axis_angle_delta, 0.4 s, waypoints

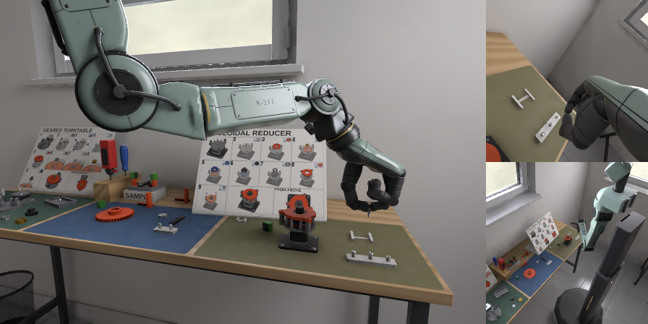R 475 -386 891, 0 -1 -100, 42 -91 1, 0, tips 22 44 129, 25 66 130, 8 54 78, -13 50 70. Base. Camera -147 -390 1096, 89 42 -17, 43 -90 -1

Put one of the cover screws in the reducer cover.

position: -0.8 8.6 0.9; rotation: 0.01 0.00 -1.00 14.2; thumb: 0.0 0.4 -0.1; index: 0.0 -0.3 -0.2; middle: 0.0 0.0 0.0; ring: 0.0 0.1 -0.1
base: -0.1 0.0 0.0
